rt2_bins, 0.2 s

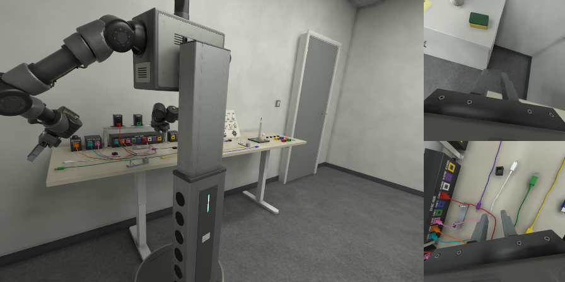R 437 -140 124, 39 -32 -86, -87 -43 -23, 29. L 358 515 123, 6 63 -78, 100 -9 0, 29. Base. Camera -718 554 429, 68 -69 -23, -70 -71 6

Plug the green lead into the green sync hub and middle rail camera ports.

0 128 127 128 128 128 128 188 128 128 128 128 128 128 188 128 128 114
